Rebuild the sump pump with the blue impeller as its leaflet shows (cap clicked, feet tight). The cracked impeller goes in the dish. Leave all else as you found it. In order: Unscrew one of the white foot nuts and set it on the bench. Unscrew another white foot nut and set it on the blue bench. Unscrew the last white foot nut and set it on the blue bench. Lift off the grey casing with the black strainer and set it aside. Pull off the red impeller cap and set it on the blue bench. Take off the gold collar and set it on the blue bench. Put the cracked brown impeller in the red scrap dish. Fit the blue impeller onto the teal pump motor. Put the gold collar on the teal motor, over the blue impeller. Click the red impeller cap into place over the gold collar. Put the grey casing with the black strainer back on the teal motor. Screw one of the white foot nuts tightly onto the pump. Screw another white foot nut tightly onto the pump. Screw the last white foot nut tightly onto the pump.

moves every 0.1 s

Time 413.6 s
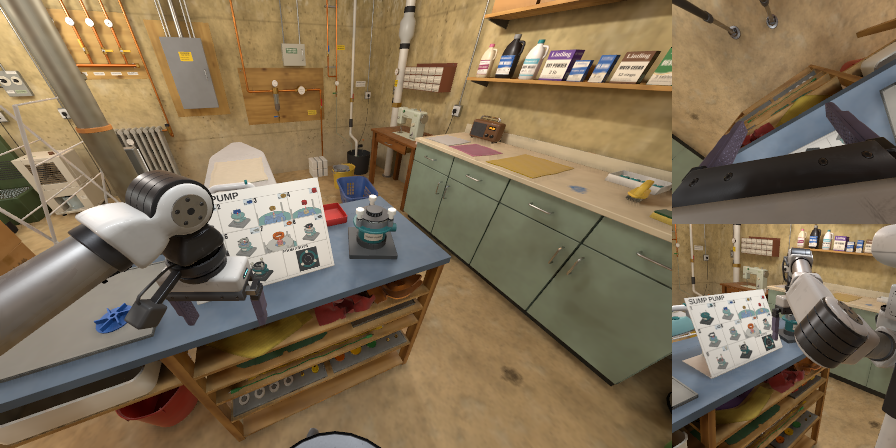C535 R454591305500600500400500499110e417554225

hold
R500497500
R500491500e500491500
R500482500e500482500
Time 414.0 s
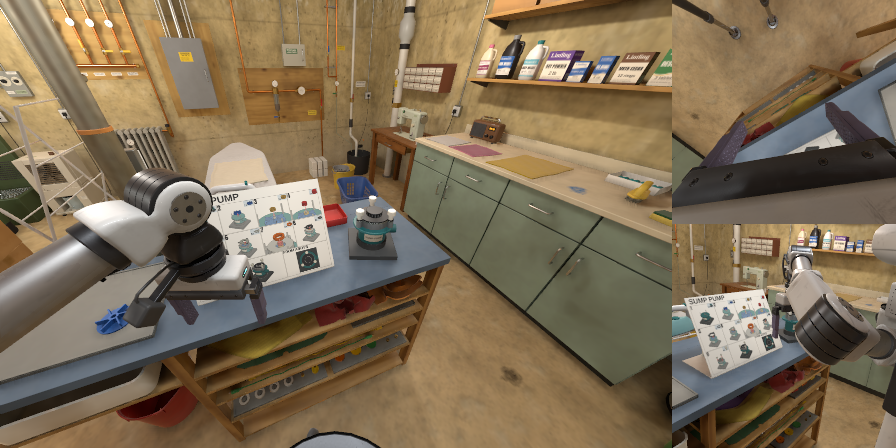C535 R454591305500600500400500499110e417555225

R500476500e500477500
R500475500e500477501
R500476500e500477500
R500478500e500478500
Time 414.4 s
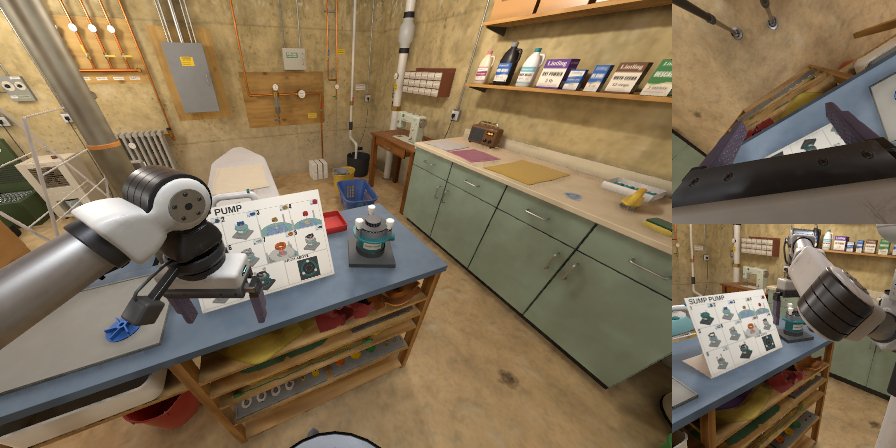C535 R454590305500600500400500499110e417555226

R500484500e500481499
R500492500e499488499
hold
hold
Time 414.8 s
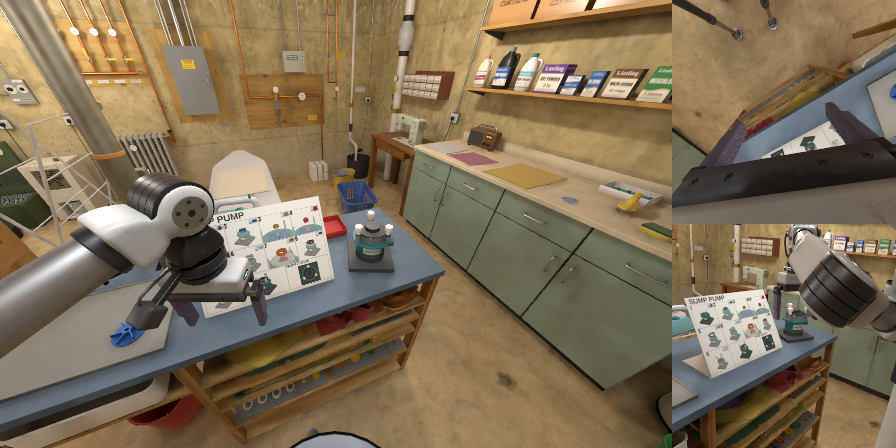C535 R454592305500600500400500499110e417555225

hold
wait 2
B500499501
B501497502
B502494503
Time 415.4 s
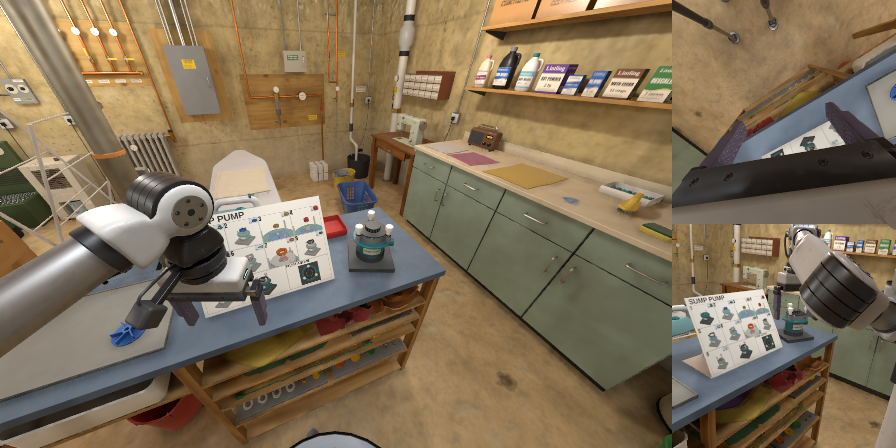C535 R454592305500600500400500499110e417555225

B503491504
B504488506
B505486508
B505484509
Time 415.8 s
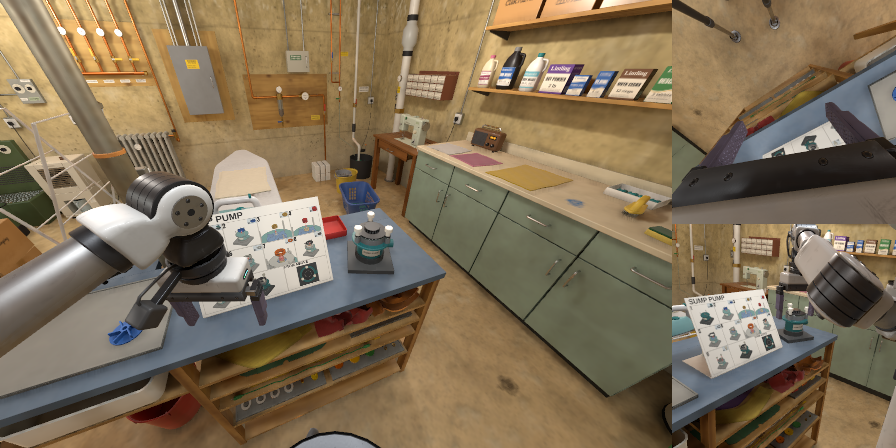C535 R454592305500600500400500499110e417555225

B506481510
B507479512
B508476513
B509474514
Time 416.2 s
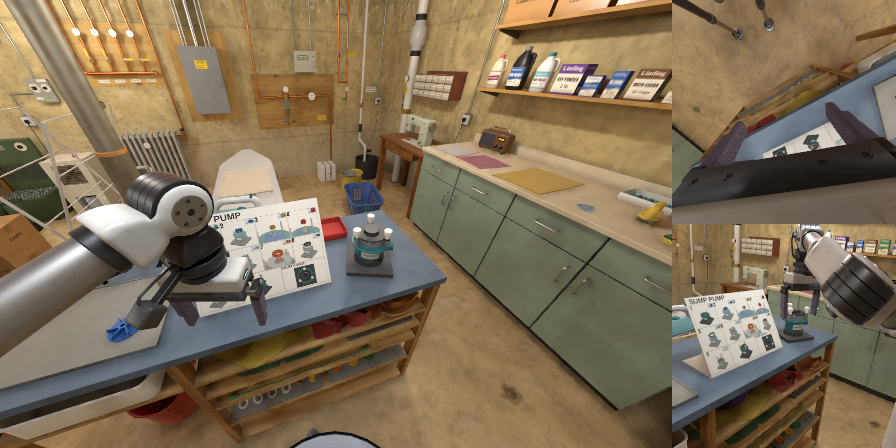C535 R454592305500600500400500499110e417555225

B509472515
B510470517
B511468518
B512466519
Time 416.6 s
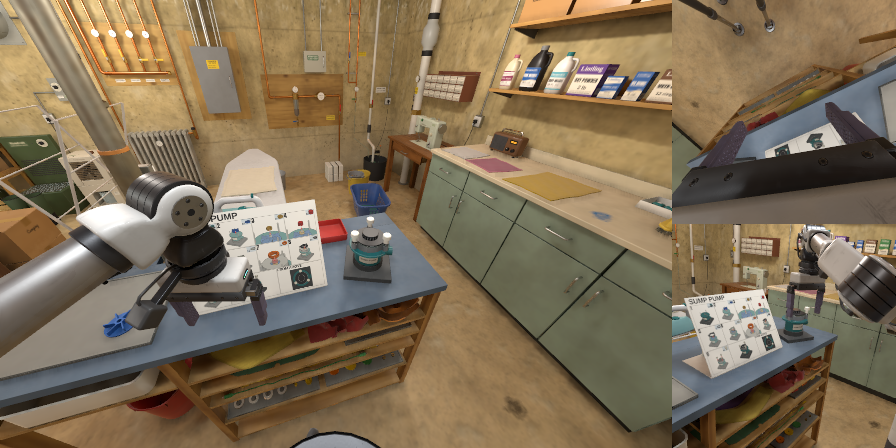C535 R454592305500600500400500499110e417555225

B512465519
B512463520
B513461521
B514460522
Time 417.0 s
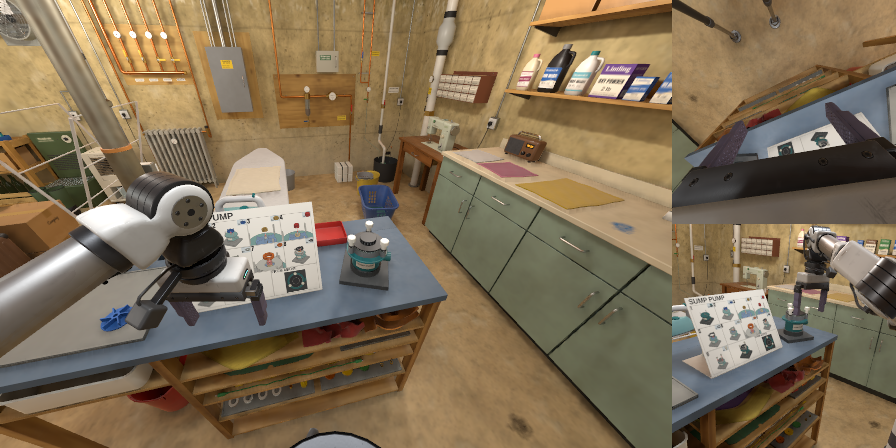C535 R454592305500600500400500499110e417555225

B515459523
B515457524
B515456524
B515455525
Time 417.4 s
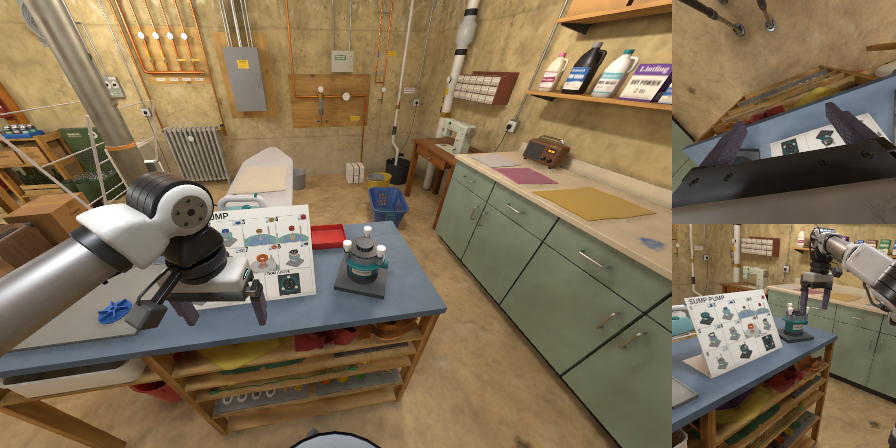C535 R454592305500600500400500499110e417555225

B515455525
B516454525
B516454525
B516453526
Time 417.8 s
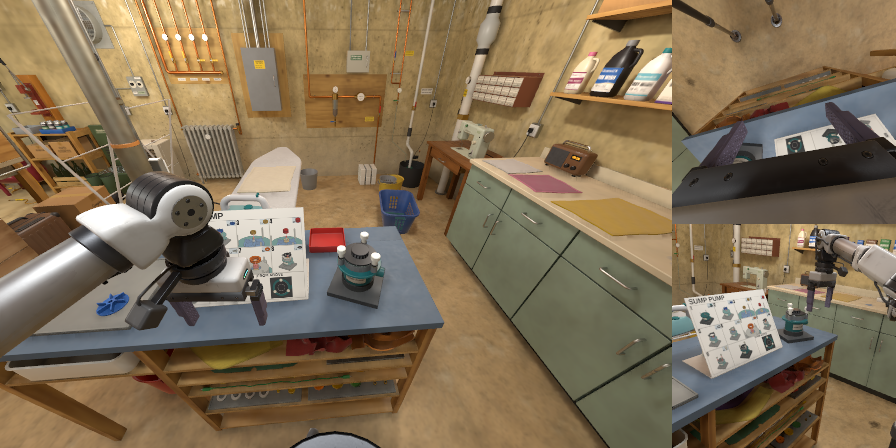C535 R454592305500600500400500499110e417555225

B516453526
B516453526
B516454526
B516454526
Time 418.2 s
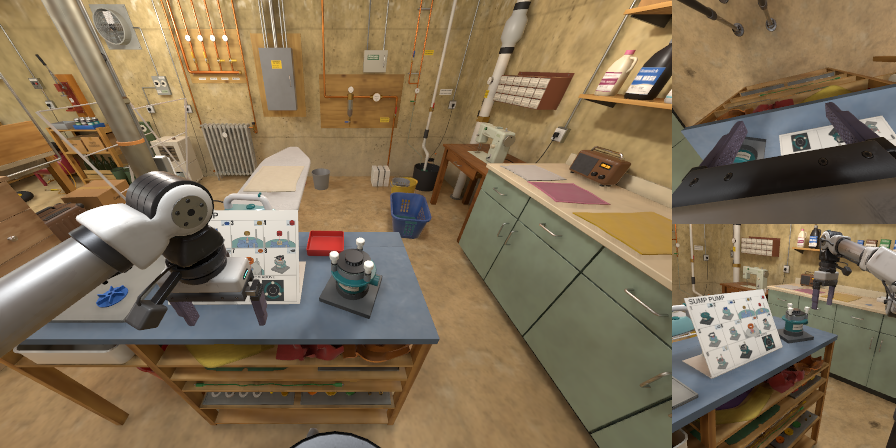C535 R454592305500600500400500499110e417555225

B516454525
B516454525
B516455524
B515456524
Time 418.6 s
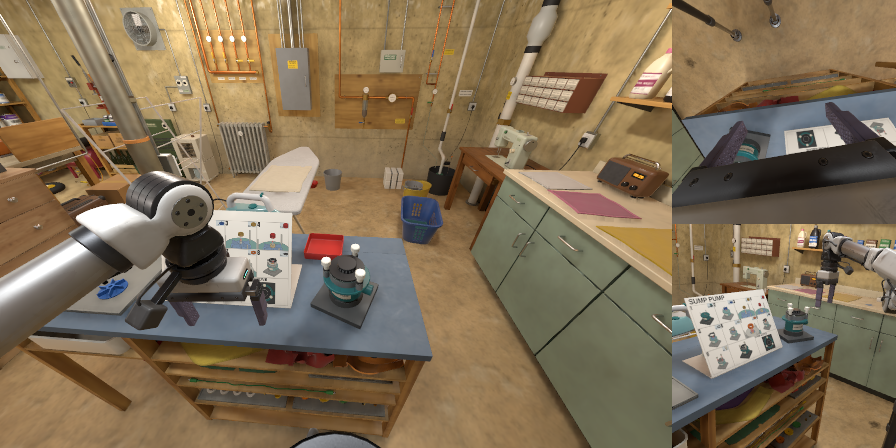C535 R454592305500600500400500499110e416555225

B514458523
B514459523
B514460522
B514461522
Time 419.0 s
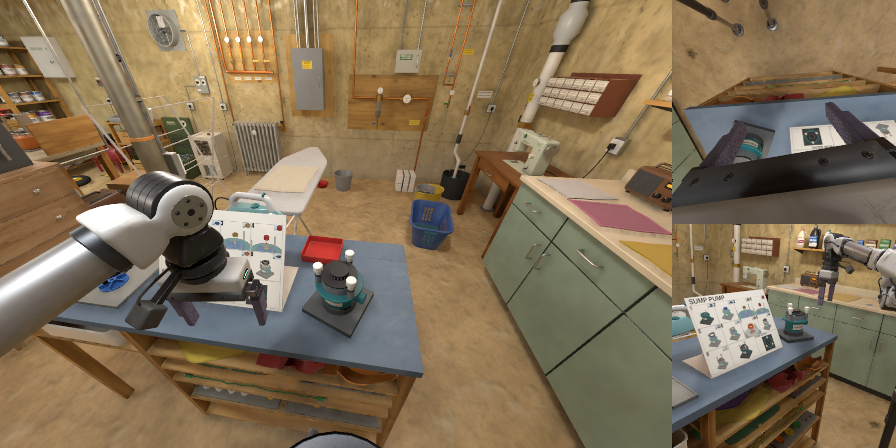C535 R454592305500600500400500499110e417555225

B513462521
B512464520
B511466518
B511468517
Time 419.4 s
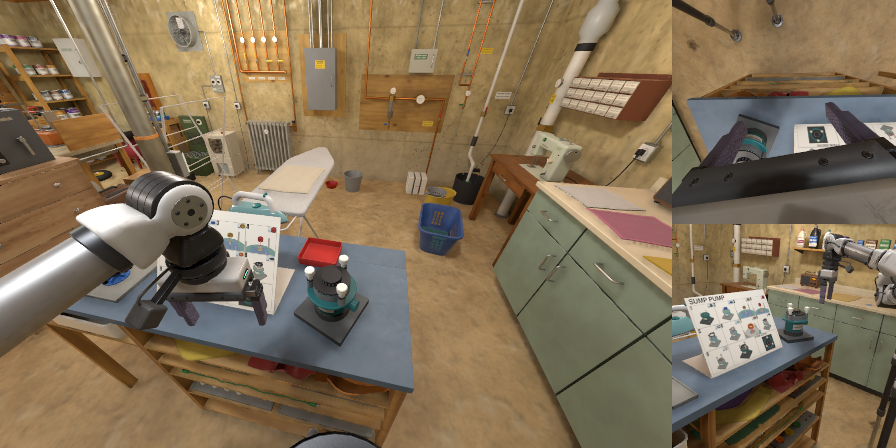C535 R454592305500600500400500499110e416555225

B510470517
B509472516
B509474514
B508476513
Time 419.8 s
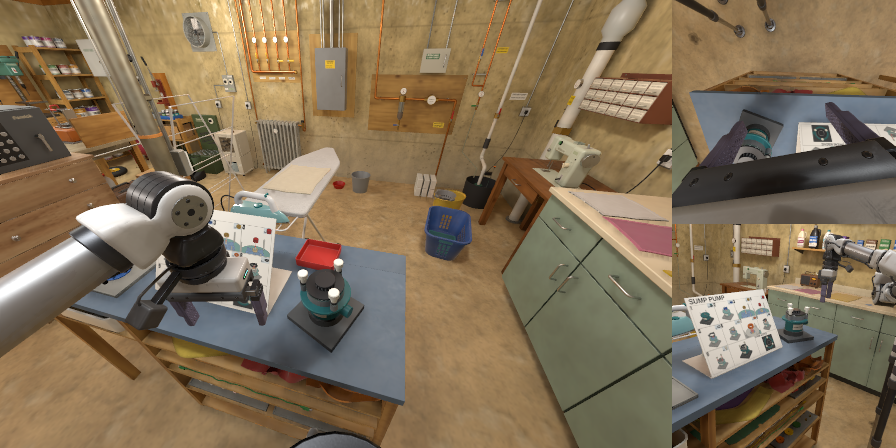C535 R454592305500600500400500499110e417555225

B507479512
B506481510
B505484509
B505486508
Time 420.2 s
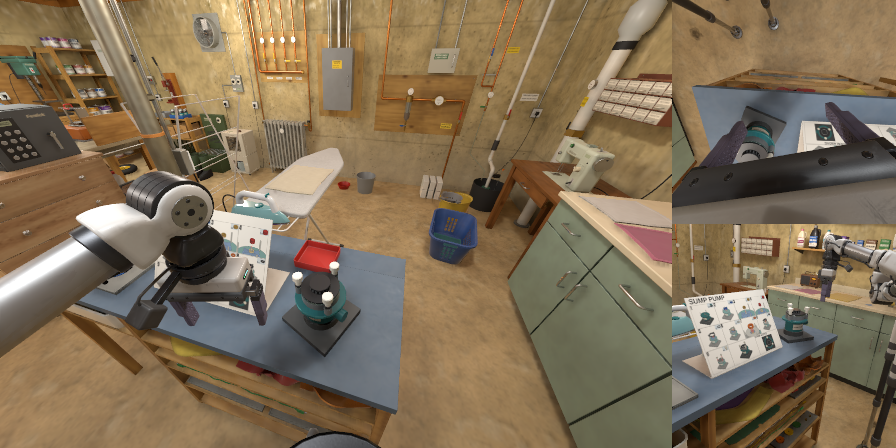C535 R454592305500600500400500499110e417555225

B504489506
B503491505
B502494503
B501496502
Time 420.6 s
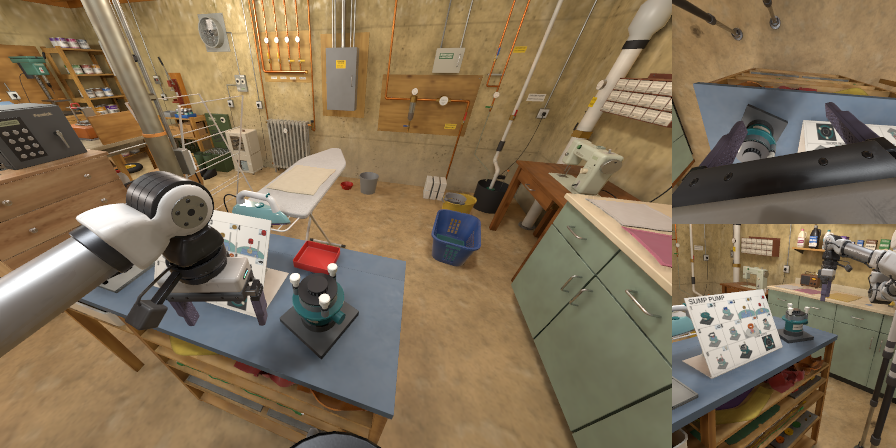C535 R454592305500600500400500499110e417555225

hold
hold
hold
R509501506500504500460
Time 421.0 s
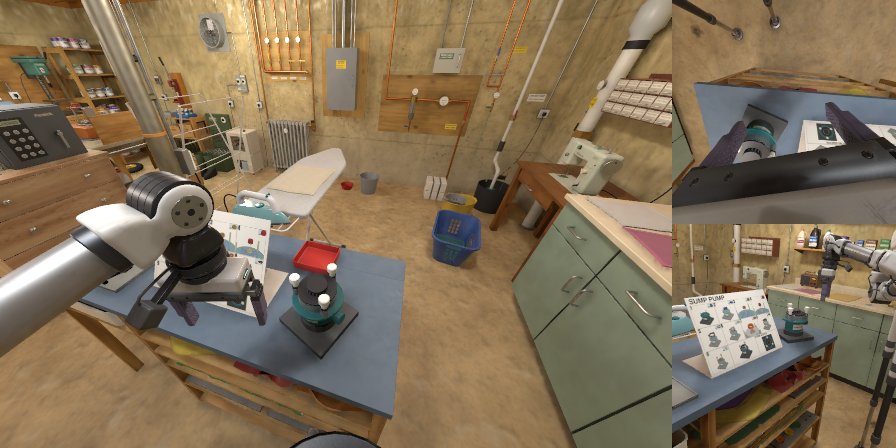C535 R454592305500600500400500499110e417555225

R520503514500509500460
R531505522500515500460
R538505527500519500500
R541505530500520500460e501492554
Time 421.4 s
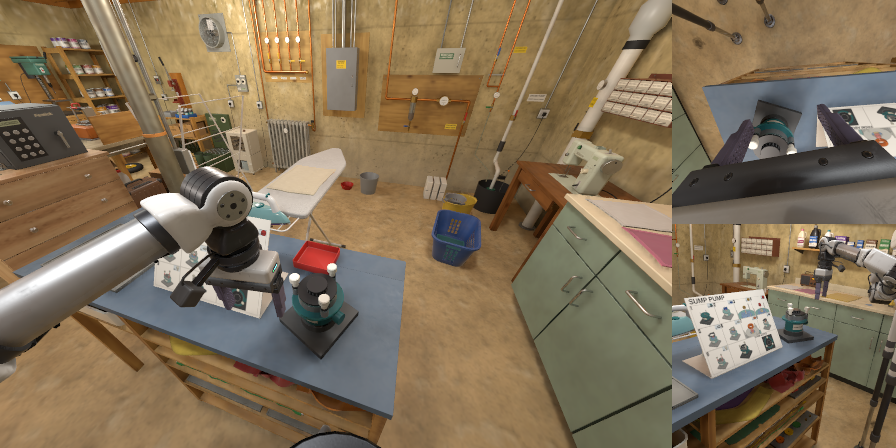C535 R465593313500600499402500519081e415553241

R542506530500520500460e505492555
R542506530501520499470e508495555
R542506529501520499500e511497554
R539507527501519499500
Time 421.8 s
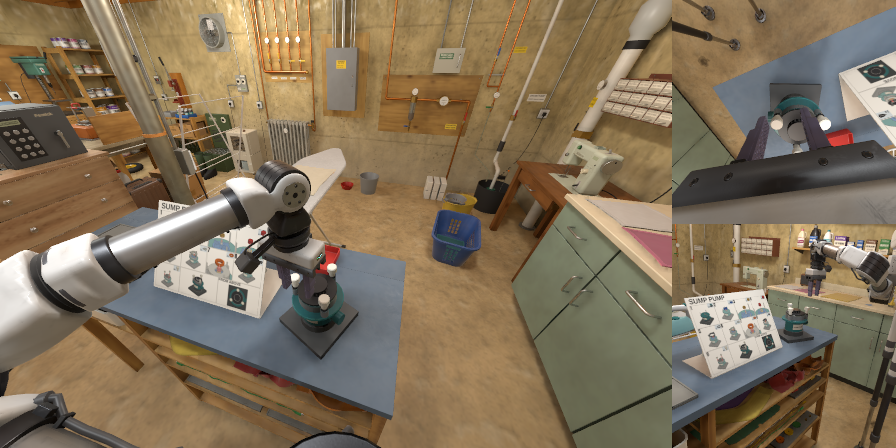C535 R483596326500600500412500547040e418550264

R535509524501517500500
R523514516500511500500
R510518508
R502513502
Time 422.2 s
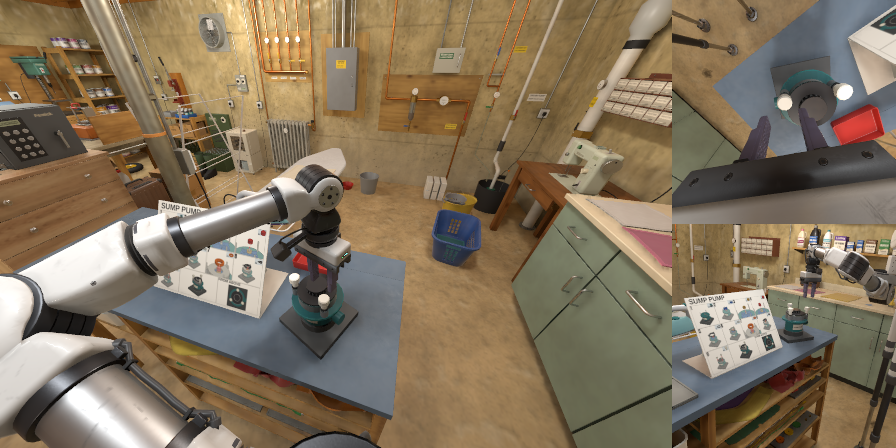C535 R493602333500600499421500561040e422552278

R500505500501500499500
hold
hold
hold
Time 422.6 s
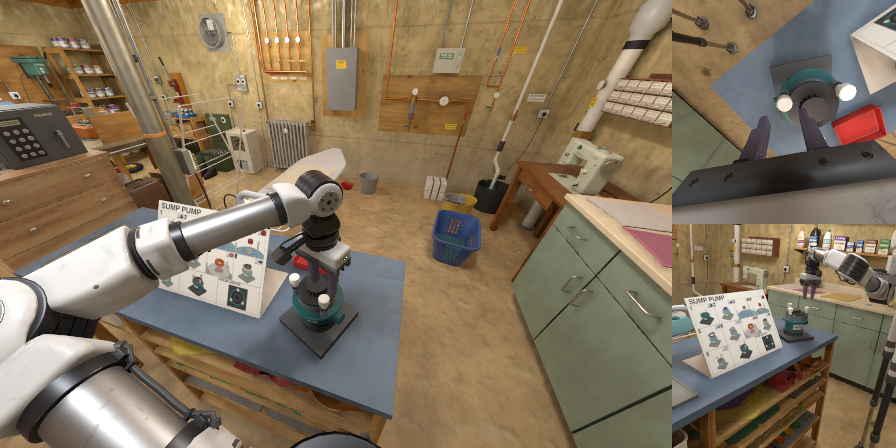C535 R493603333500600500421500561040e422553278

R500508500500501500500
R500518500500502500500
R499525500500502500500
R499526500500502500500e498509501
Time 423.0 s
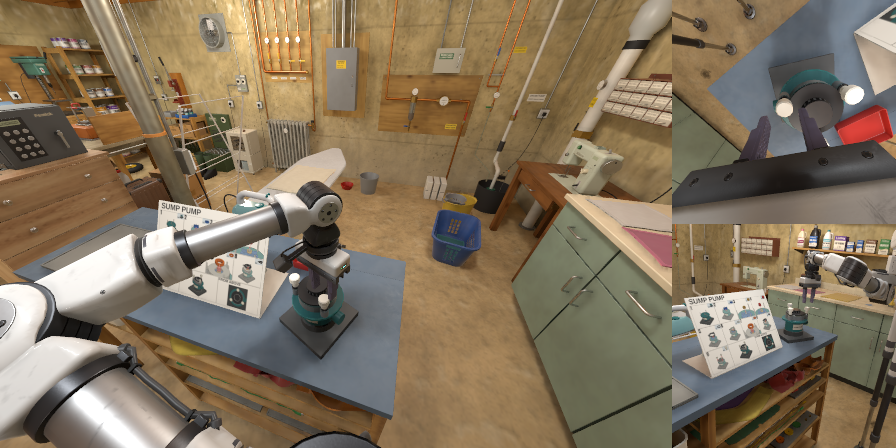C535 R493609333500600500422500563040e421556279

R499524500500502501500
R499521500500502501476
R500513500
R500505500
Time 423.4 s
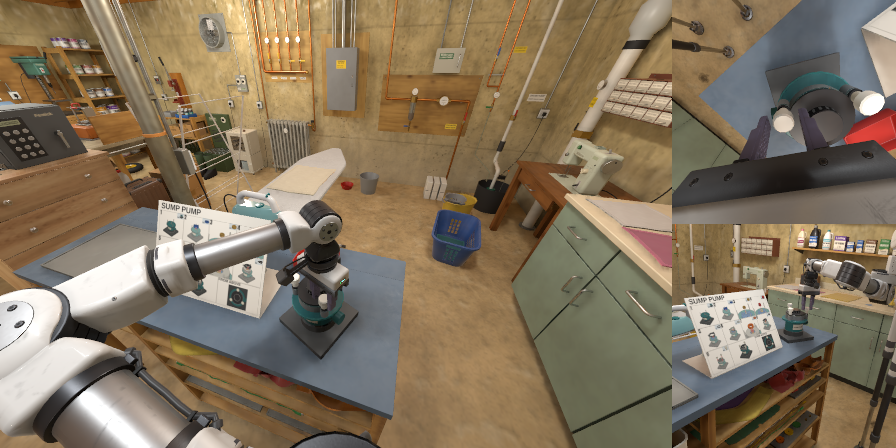C535 R493618333500600500424500565040e420559279

hold
hold
hold
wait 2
R500500500500496500500
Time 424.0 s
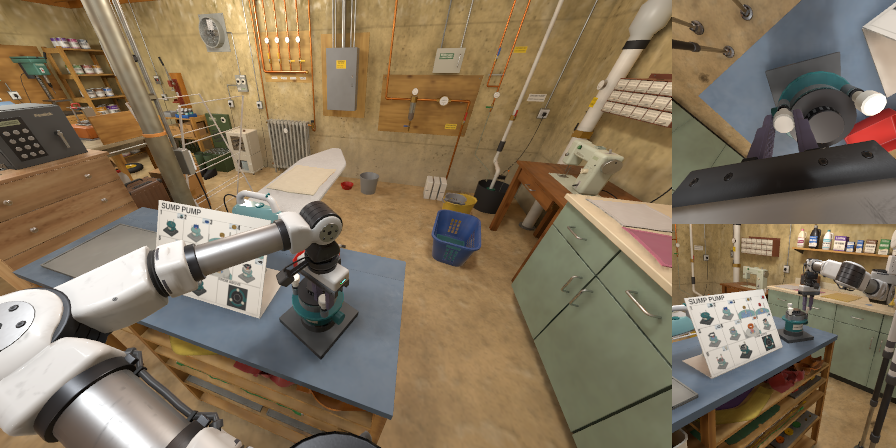C535 R493618333500600500424500565026e420559279

R500500500500476500500
R500500500500454500500
R500500500500443500500
R500500500500440500500
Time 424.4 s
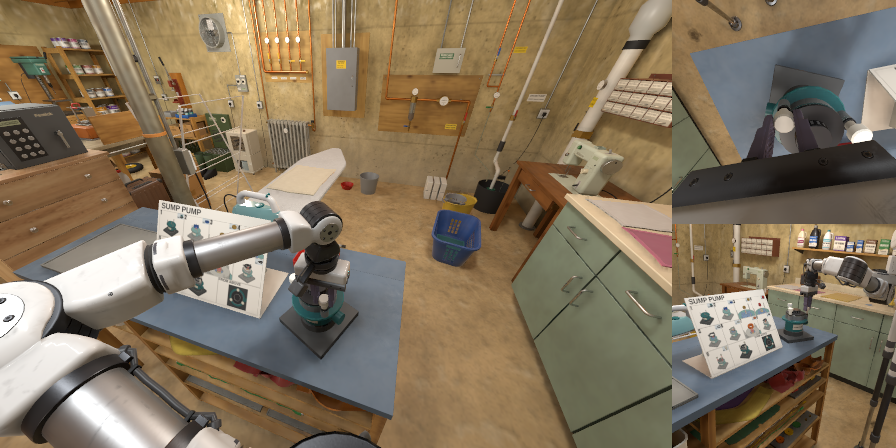C535 R493618333500600500401500515026e421554278

R500500500500440500500e501494498
R500499500500440500500e499502500
R500499500500440500500e498506501
R500499500500440500500
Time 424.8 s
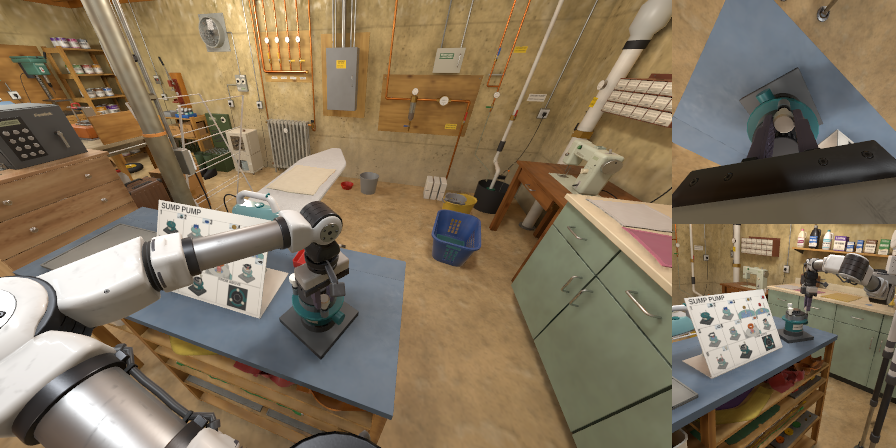C535 R493618333500600500425500433026e422553278

R500499500500441500500e500501500
R500499500500441500500
R500499500500440500500e499503501
R500499500500440500500e499501500
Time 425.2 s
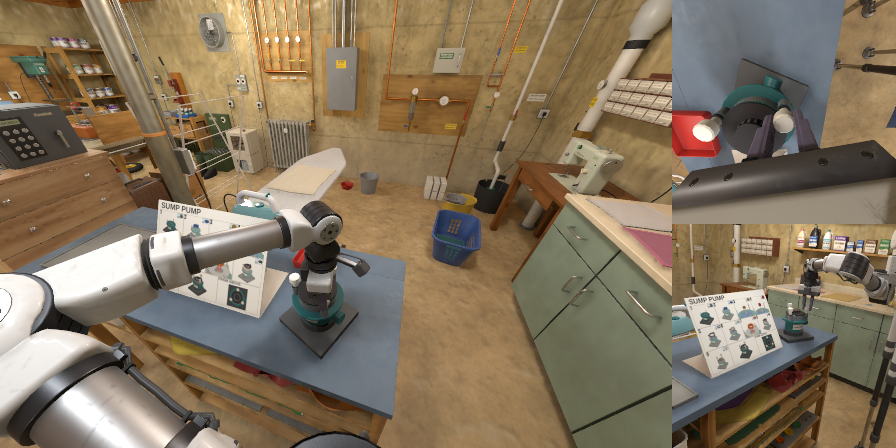C535 R493618333500600500503500400026e422552278

R500499501500440500500e500499500
R500499501500440500500e500499500
R500499501500440499500e499503500
R500499501500440499500e499503500
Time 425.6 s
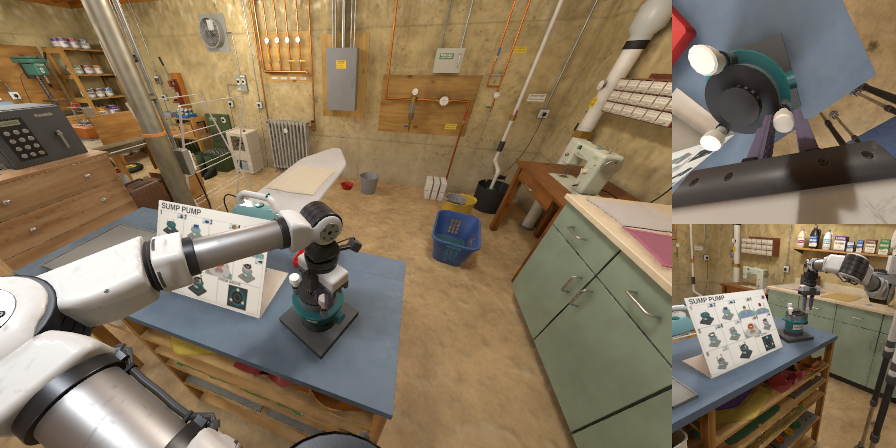C535 R493618333500600500579500438026e422553278

R500499501500440500500e500497499
R500499501500440500500e499502500
R500499501500440500500
R500499501500441500500e499502500
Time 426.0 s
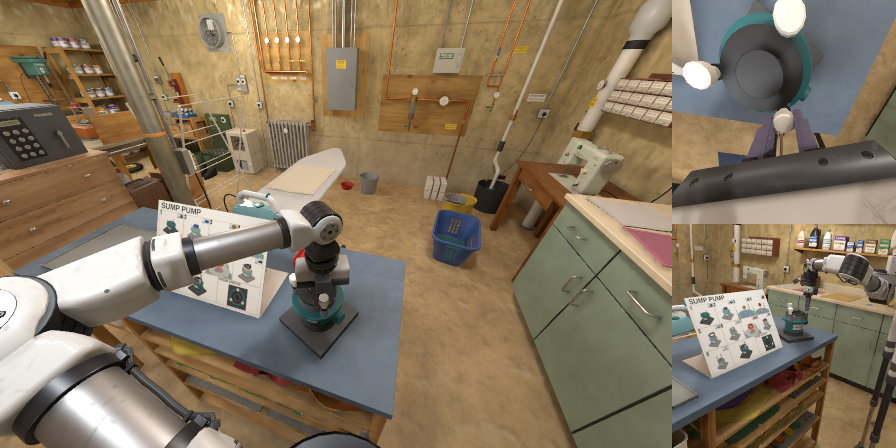C535 R493618333500600500598500521026e422552277

R500499501500441500500e499501500
R500498501500440500500e499501500
R500498501500440500500e500499500
R500498501500440500500
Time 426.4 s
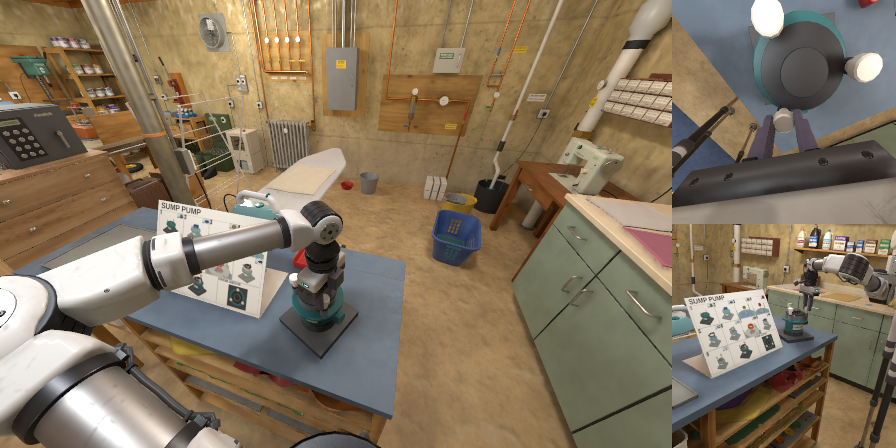C535 R493618333500600500547500588026e422552278

R500498501500440500500e500497499
R500498501500444500500e499499499
R500498501500464500500
hold
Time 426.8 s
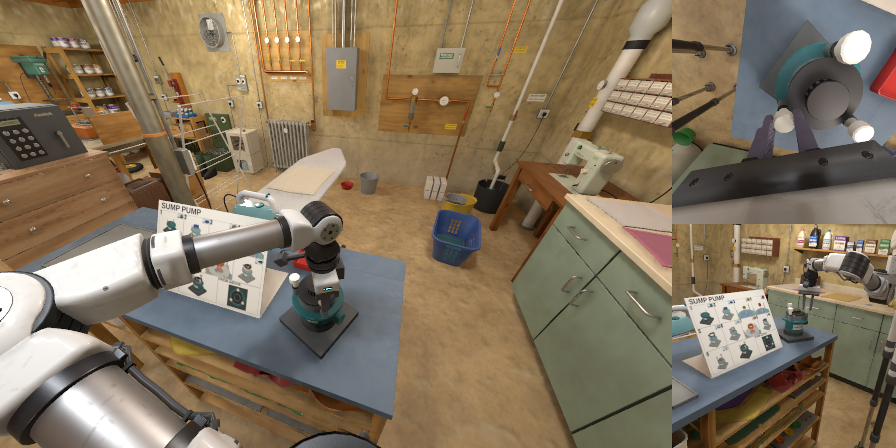C535 R493618333500600500475500597026e422551277

hold
hold
R500498500500500500510
R500499500500500500509
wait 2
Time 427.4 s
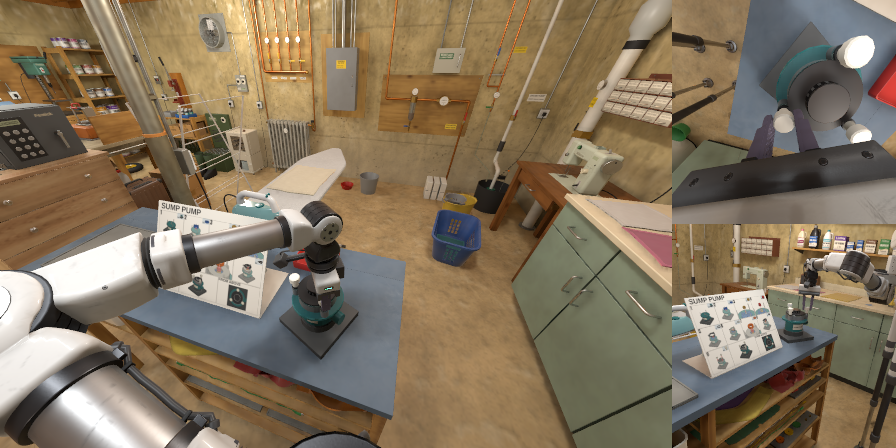C535 R493618333500600500473500596035e422550277

hold
hold
R500501500500513500500
R500500500500537500500
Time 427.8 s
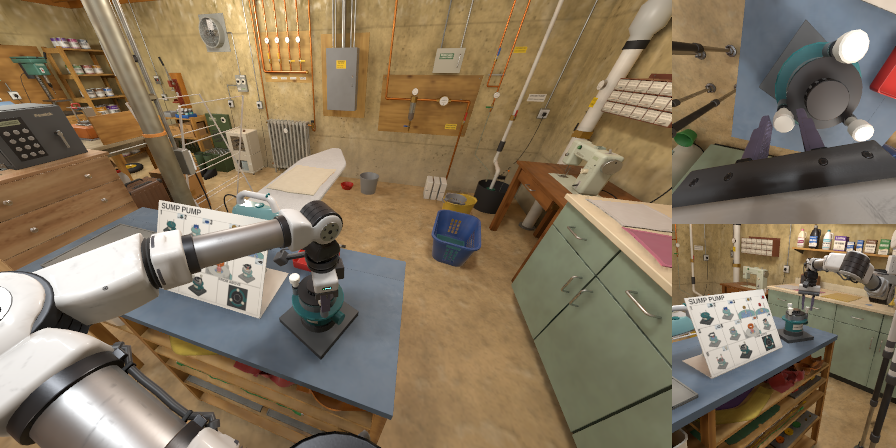C535 R493618333500600500487500599035e422551277

R500500500500554500500
R499500500500559500500e494524505
R499500500500559500500
R500500500500559500500
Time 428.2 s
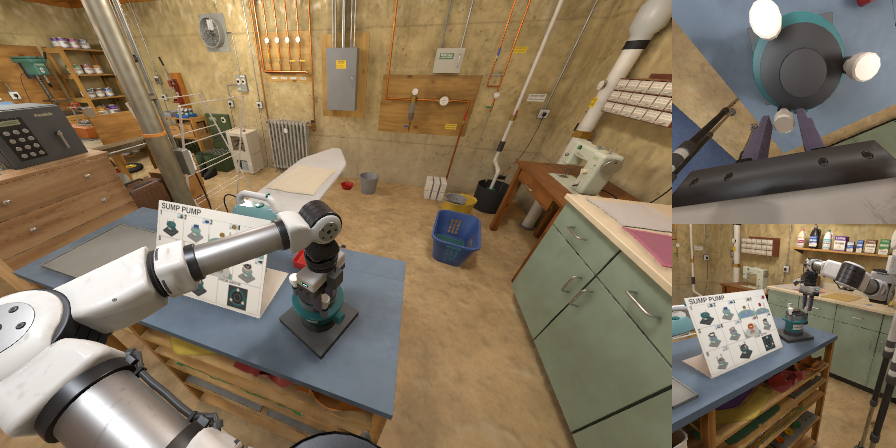C535 R493618333500600500566500575035e420560279

R500501500500559500500
R500501500501560500500
R500500500501560500500
R500500500500560500500
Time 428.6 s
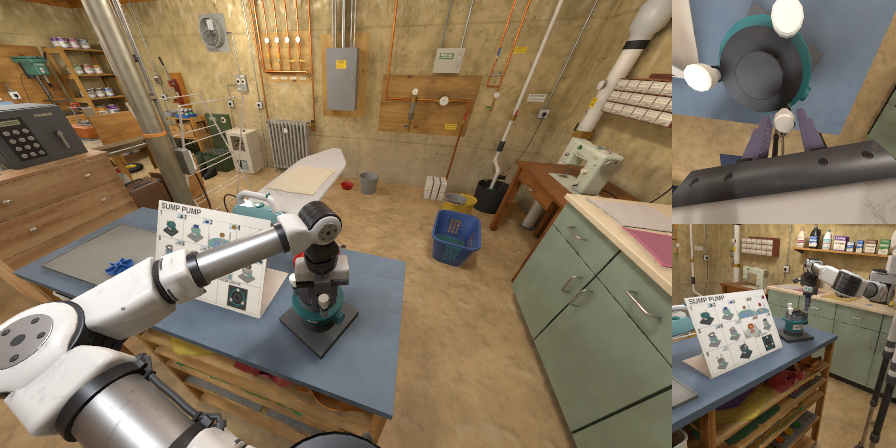C535 R493618333500600500600500497035e419567281

R500500500500559500500e500518505
R500500500500559500500e500507502
R500500500500560500500e499499499
R499500500500560500500
